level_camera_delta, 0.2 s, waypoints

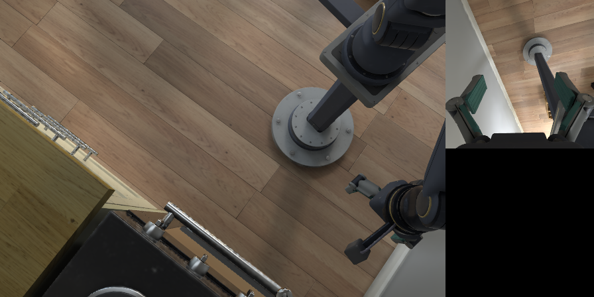R 251 687 13, 0 100 0, -66 0 75, 96. Camera 1764, -1 98 17, 100 1 0

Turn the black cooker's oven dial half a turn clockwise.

hold
